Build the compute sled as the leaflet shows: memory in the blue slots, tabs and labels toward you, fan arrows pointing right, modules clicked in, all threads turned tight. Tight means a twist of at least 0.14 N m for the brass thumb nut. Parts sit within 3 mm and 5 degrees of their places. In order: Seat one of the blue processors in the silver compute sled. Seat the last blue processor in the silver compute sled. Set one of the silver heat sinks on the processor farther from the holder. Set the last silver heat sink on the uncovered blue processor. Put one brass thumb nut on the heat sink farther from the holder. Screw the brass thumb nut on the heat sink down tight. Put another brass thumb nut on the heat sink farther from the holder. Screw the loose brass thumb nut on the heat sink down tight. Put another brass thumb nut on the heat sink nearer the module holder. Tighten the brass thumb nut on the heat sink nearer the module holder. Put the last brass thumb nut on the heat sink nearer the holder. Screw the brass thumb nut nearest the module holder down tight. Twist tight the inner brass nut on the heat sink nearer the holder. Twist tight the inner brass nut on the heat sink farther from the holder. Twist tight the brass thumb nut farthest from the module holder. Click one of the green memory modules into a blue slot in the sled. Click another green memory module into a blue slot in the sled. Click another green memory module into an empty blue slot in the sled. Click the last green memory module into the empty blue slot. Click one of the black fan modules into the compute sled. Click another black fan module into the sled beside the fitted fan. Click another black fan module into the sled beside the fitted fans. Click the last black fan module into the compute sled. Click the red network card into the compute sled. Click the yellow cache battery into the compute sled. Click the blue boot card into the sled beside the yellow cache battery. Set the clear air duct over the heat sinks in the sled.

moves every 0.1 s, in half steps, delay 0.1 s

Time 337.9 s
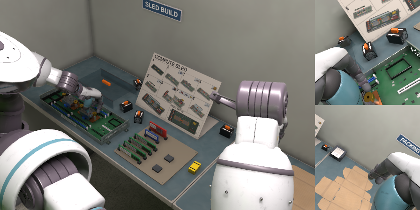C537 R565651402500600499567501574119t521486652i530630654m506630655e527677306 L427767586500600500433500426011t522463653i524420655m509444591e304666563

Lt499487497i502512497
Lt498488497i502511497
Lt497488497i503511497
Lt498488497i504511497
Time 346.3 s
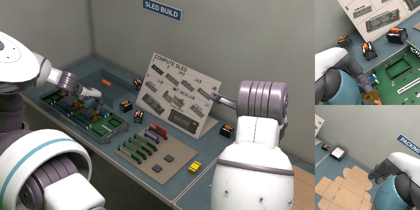C537 R565651402500600499567501574119t521486652i530630654m506630655e527677306 L427768586500600500433500426004t516459653i529425655m509444591e304666563

Lt499485498i503512497
Li502513497
Lt502486498
Lt496499500i503500500
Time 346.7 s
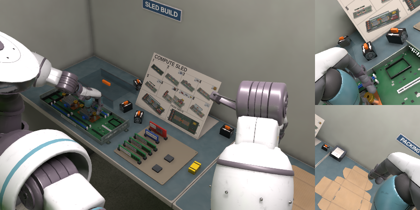C537 R565651402500600499567501574119t521486652i530630654m506630655e527677306 L427767586500600500433500426000t509454654i535430655m509444591e304666563

Lt495502500i505497500
Lt496503500i504496500
Lt501506500i499494500
Lt508508500i492492500
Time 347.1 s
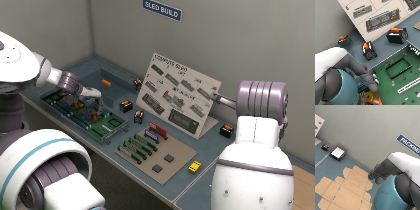C537 R565651402500600499567501574119t521486652i530630654m506630655e527677306 L427768586499600500433500426000t504456654i540427655m509444591e304666563

Lt515509500i487492500
Lt514506500i487494500
Lt509500499i492501499
Lt504492498i497509498
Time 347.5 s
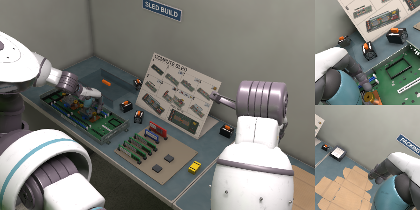C537 R565651402500600499567501574119t521486652i530630654m506630655e527677306 L427768586500600500433500426013t520464654i525418655m509444591e304666563

Lt502487498i500514498
Lt499488498i502512498
hold
Lt498489497i503510497
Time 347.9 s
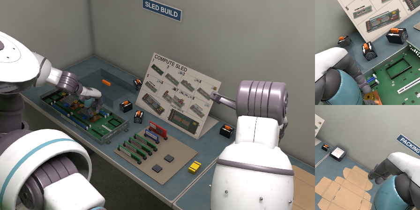C537 R565651402500600499567501574119t521486652i530630654m506630655e527677306 L427767586500600500433500426005t521460653i524424655m509444591e304666563

Lt497488497i504511497
Lt496487497i505512497
Lt496486498i505512497
Lt497485498i504513497
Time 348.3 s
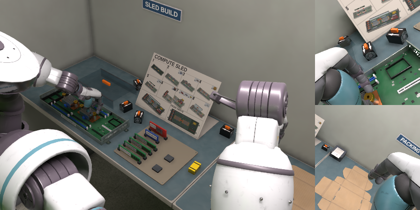C537 R565651402500600499567501574119t521486652i530630654m506630655e527677306 L427767586500600500433500426004t516459653i529425655m509444591e304666563

Lt499485498i503513497
Lt501486498i501513497
Lt497497500i503502500
Lt496500500i504498500
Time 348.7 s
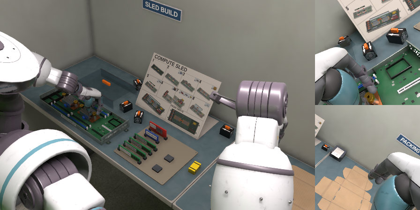C537 R565651402500600499567501574119t521486652i530630654m506630655e527677306 L427767586500600500433500426000t508454654i536430655m509444591e304666563

Lt496502500i505497500
Lt499504500i501495500
Lt506507500i495493500
Lt513509500i488491500
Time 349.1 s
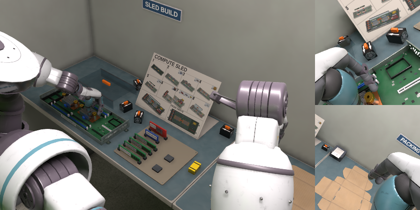C537 R565651402500600499567501574119t521486652i530630654m506630655e527677306 L427768586499600500433500426001t505457654i539426655m509444591e304666563

Lt515507500i486493500
Lt511502499i490498499
Lt506495499i495506499
Lt502489498i499512498
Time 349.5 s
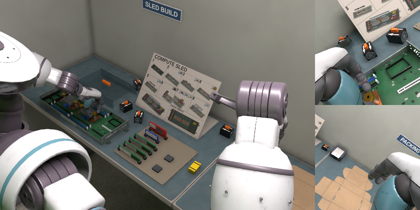C537 R565651402500600499567501574119t521486652i530630654m506630655e527677306 L427768586500600500433500426011t521463653i525419655m509444591e304666563

Lt502487498i501513498
Lt499488498i502511498
Lt498488497i503511497
Lt497488497i504511497
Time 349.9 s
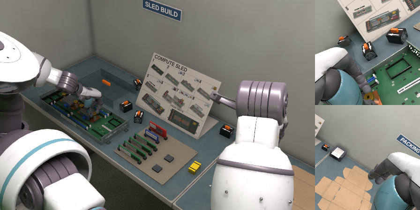C537 R565651402500600499567501574119t521486652i530630654m506630655e527677306 L427767586500600500433500426006t521460654i524424655m509444591e304666563

Lt496487497i504512497
Lt496486497i505512497
Lt496485498i504513497
Lt498485498i503513497
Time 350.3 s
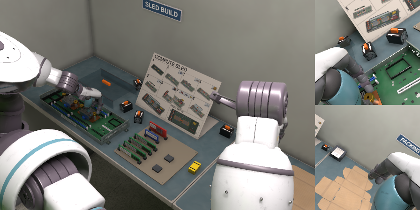C537 R565651402500600499567501574119t521486652i530630654m506630655e527677306 L427767586500600500433500426003t514458654i531426655m509444591e304666563

Lt501485498i502513497
Lt502486498
Lt496499500i504499500
Lt495502500i505496500
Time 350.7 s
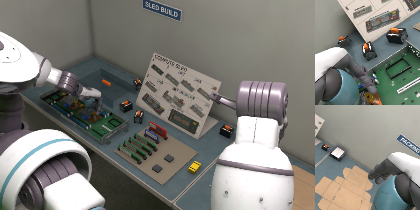C537 R565651402500600499567501574119t521486652i530630654m506630655e527677306 L427767586500600500433500426000t508453654i536431655m509444591e304666563

Lt497504500i503495500
Lt503507500i498493500
Lt510509500i491492500
Lt515508500i486492500
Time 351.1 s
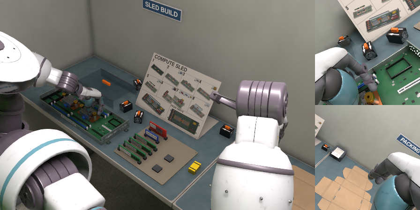C537 R565651402500600499567501574119t521486652i530630654m506630655e527677306 L427768586499600500433500426004t507458654i538424655m509444591e304666563

Lt513505499i488496500
Lt508498499i493503499
Lt504491498i498510498
Lt502487498i501513498
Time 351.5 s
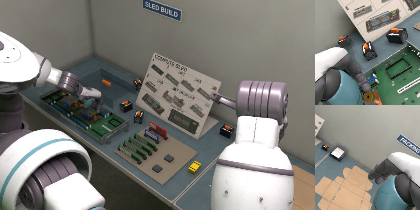C537 R565651402500600499567501574119t521486652i530630654m506630655e527677306 L427768586500600500433500426009t522462653i524421655m509444591e304666563

Lt499489498i502511498
Lt498489498i502511498
Lt497489497i503511497
Lt497488497i504511497
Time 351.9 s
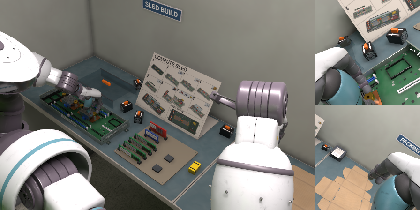C537 R565651402500600499567501574119t521486652i530630654m506630655e527677306 L427767586500600500433500426005t521460653i525424655m509444591e304666563

Lt496487498i505512497
Lt497486498i505512497
Lt498485498i504513497
Lt499485498i502513497
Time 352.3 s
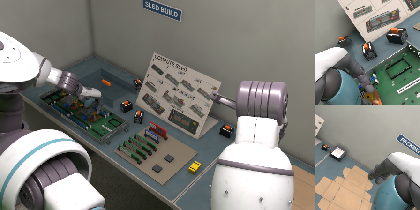C537 R565651402500600499567501574119t521486652i530630654m506630655e527677306 L427767586500600500433500426002t513458654i532427655m509444591e304666563

Lt501485498
Lt497497500i503501500
Lt496500500i505498500
Lt496502500i505496500
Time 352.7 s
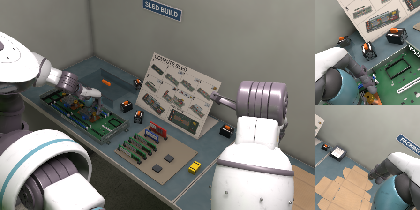C537 R565651402500600499567501574119t521486652i530630654m506630655e527677306 L427767586499600500433500426000t507455654i538430655m509444591e304666563

Lt500504499i500494500
Lt507507499i493492500
Lt513509499i487492500
Lt514508500i486494500
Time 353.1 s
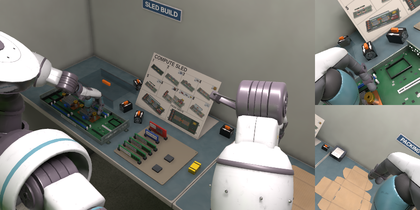C537 R565651402500600499567501574119t521486652i530630654m506630655e527677306 L427768586500600500433500426008t512461653i533421655m509444591e304666563

Lt510502500i491500500
Lt505493499i496507499
Lt503487498i500513498
Lt499487497i501513497
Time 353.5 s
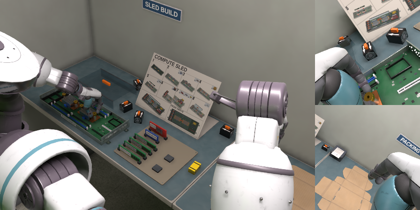C537 R565651402500600499567501574119t521486652i530630654m506630655e527677306 L427768586500600500433500426008t522461653i524422655m509444591e304666563

Li502512497
Lt498488497i503511497
Lt497488498i504512497
Lt496487498i505512497
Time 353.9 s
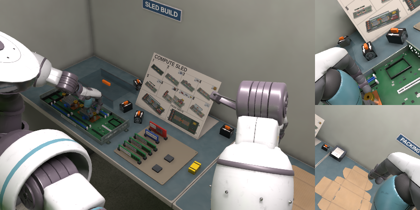C537 R565651402500600499567501574119t521486652i530630654m506630655e527677306 L427768586500600500433500426006t520460653i525423655m509444591e304666563

Lt497486497i506513496
Lt498485498i505513497
Li503513497
Lt501486498i501512497
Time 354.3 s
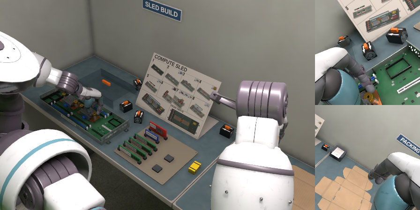C537 R565651402500600499567501574119t521486652i530630654m506630655e527677306 L427767586500600500433500426000t511455654i534428655m509444591e304666563

Lt497497500i503501500
Lt496500500i504499500
Lt495502500i505497500
Lt498503500i502496500
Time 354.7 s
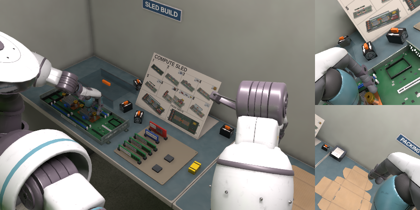C537 R565651402500600499567501574119t521486652i530630654m506630655e527677306 L427768586499600500433500426000t506454654i538429655m509444591e304666563

Lt504507500i496493500
Lt511509500i489492500
Lt515508500i486493500
Lt512504500i489497500
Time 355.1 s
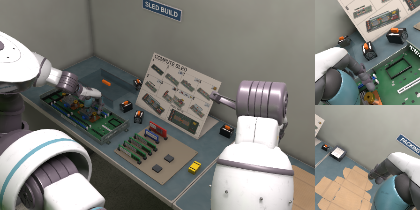C537 R565651402500600499567501574119t521486652i530630654m506630655e527677306 L427768586500600500433500426011t515463654i530420655m509444591e304666563

Lt507496499i494504499
Lt504489498i499511498
Lt502486497i501513497
Lt499489498i502511498
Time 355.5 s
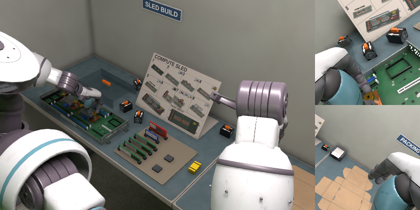C537 R565651402500600499567501574119t521486652i530630654m506630655e527677306 L427768586499600500433500426006t522460653i524423655m509444591e304666563

Lt498489497
Lt497489497i503511497
L500502500t497488497i505511497
Lt496487498i505512497
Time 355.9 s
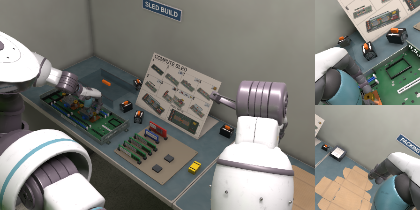C537 R565651402500600499567501574119t521486652i530630654m506630655e527677306 L427768586500600500433500426005t519459653i526424655m509444591e304666563

Lt497486498i505512497
Lt498485498i503513497
Lt500485498i502513497
hold
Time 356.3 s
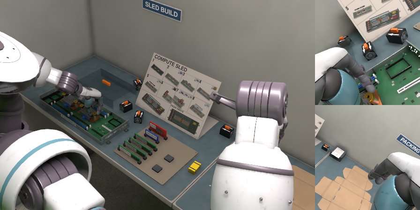C537 R565651402500600499567501574119t521486652i530630654m506630655e527677306 L427767586500600500433500426000t511456654i534428655m509444591e304666563

Lt496498500i503500500
Lt495501500i505497500
Li504496500
Lt501505499i499494500
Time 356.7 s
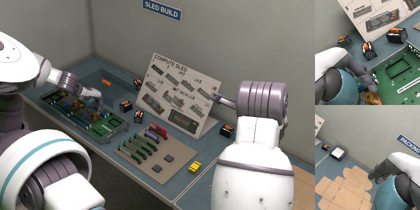C537 R565651402500600499567501574119t521486652i530630654m506630655e527677306 L427768586499600500433500426000t504456654i540428655m509444591e304666563

Lt509508499i492492500
Lt515509499i487492500
Lt514507500i487495500
Lt509500500i492501500
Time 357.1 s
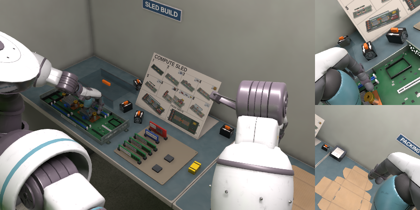C537 R565651402500600499567501574119t521486652i530630654m506630655e527677306 L427768586500600500433500426011t516463653i529419655m509444591e304666563

Lt504492499i497509499
Lt502486498i500513498
Lt499488497i502513497
Lt498489497
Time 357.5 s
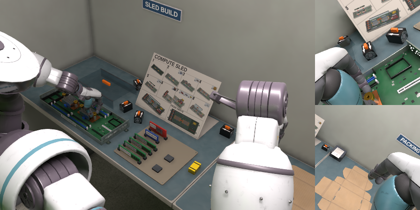C537 R565651402500600499567501574119t521486652i530630654m506630655e527677306 L427768586500600500433500426006t522460654i523423655m509444591e304666563

Lt498488497i504511497
Lt497488497i504512496
Lt496487497i505512496
Lt496486498i504513497
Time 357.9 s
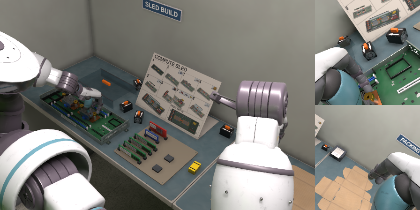C537 R565651402500600499567501574119t521486652i530630654m506630655e527677306 L427768586500600500433500426005t518460653i527424655m509444591e304666563

Lt498485498i504513497
Lt500485498i503513497
Lt501486498i501512497
Lt497498500i503501500
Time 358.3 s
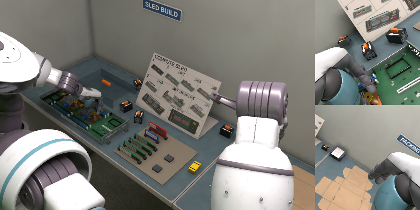C537 R565651402500600499567501574119t521486652i530630654m506630655e527677306 L427768586499600500433500426000t510455653i535429655m509444591e304666563

Lt496501500i504498500
Lt495502500i505497500
Lt499504500i502495500
Lt505507500i495493500
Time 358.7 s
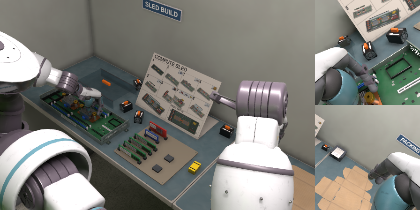C537 R565651402500600499567501574119t521486652i530630654m506630655e527677306 L427768586499600500433500426000t504456654i540427655m509444591e304666563

Lt513509500i488492500
Lt515508500i486493500
Lt511503500i489498500
Lt506495499i495506499
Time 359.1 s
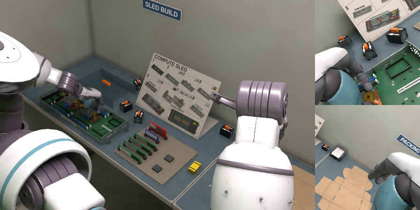C537 R565651402500600499567501574119t521486652i530630654m506630655e527677306 L427768586500600500433500426012t519464654i527419655m509444591e304666563

Lt503488498i500512498
Lt502486497i501513497
Lt499489498i502511498
Lt498489497
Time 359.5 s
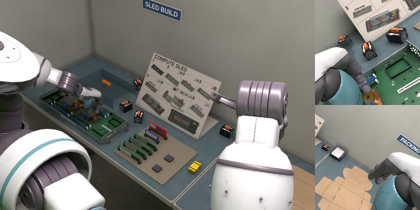C537 R565651402500600499567501574119t521486652i530630654m506630655e527677306 L427768586500600500433500426005t522460653i524424655m509444591e304666563

Lt497489497i504511497
Lt496488497i505511496
Lt496487498i505512497
Lt497486498i505512497
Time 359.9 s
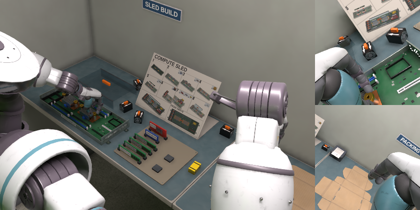C537 R565651402500600499567501574119t521486652i530630654m506630655e527677306 L427768586500600500433500426004t517459653i529425655m509444591e304666563

Lt498485498i503513497
Lt500485498i502513497
hold
Lt496499500i503500500
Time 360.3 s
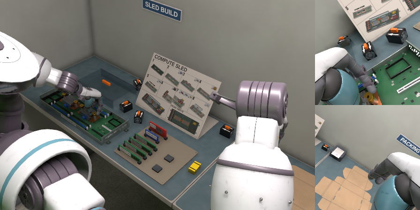C537 R565651402500600499567501574119t521486652i530630654m506630655e527677306 L427768586500600500433500426000t509455654i536430655m509444591e304666563

Lt495501500i505496500
Lt496503500i503495500
Lt502506499i498493500
Lt510508500i491492500
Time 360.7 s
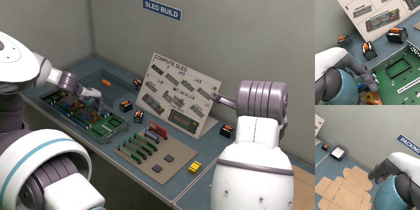C537 R565651402500600499567501574119t521486652i530630654m506630655e527677306 L427768586499600500433500426000t504456654i540427655m509444591e304666563

Lt515508500i486492500
Lt514505500i488496500
Lt508498499i493503499
Lt504491498i498510498
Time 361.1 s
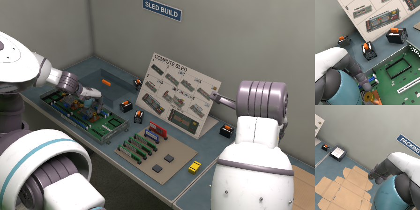C537 R565651402500600499567501574119t521486652i530630654m506630655e527677306 L427768586500600500433500426012t521464654i525419655m509444591e304666563

Lt502487498i501513498
Lt499488498i502512498
Lt498489498
Lt497488497i503511497
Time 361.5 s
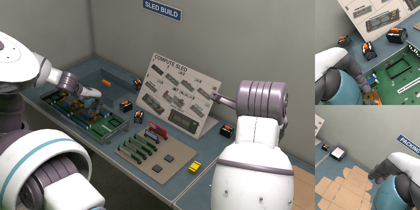C537 R565651402500600499567501574119t521486652i530630654m506630655e527677306 L427768586500600500433500426006t521460654i524423655m509444591e304666563

Lt497488497i504512497
Lt497487497i505512496
Lt497486498i504513497
Lt498485498i503513497
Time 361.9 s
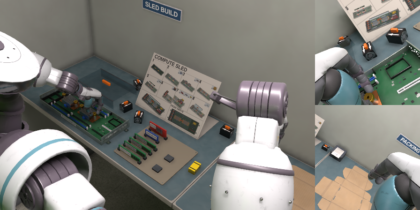C537 R565651402500600499567501574119t521486652i530630654m506630655e527677306 L427768586500600500433500426003t515458653i530426655m509444591e304666563

Li502513497
Lt501486498i501512497
Lt497498500i504501500
Lt495501500i505498500
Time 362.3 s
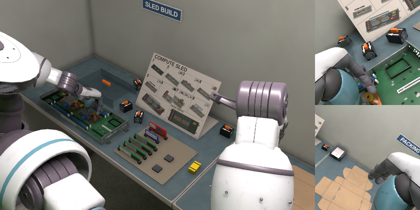C537 R565651402500600499567501574119t521486652i530630654m506630655e527677306 L427768586500600500433500426000t509454654i536430655m509444591e304666563

Lt496502500i505496500
Lt500505500i500494500
Lt507508500i493492500
Lt513509500i487492500
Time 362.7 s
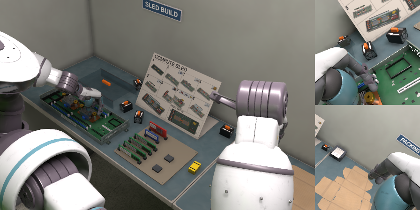C537 R565651402500600499567501574119t521486652i530630654m506630655e527677306 L427768586499600500433500426002t506457654i539425655m509444591e304666563

Lt514507500i486494500
Lt510501499i491500499
Lt506493499i497507499
Lt503487498i500512498
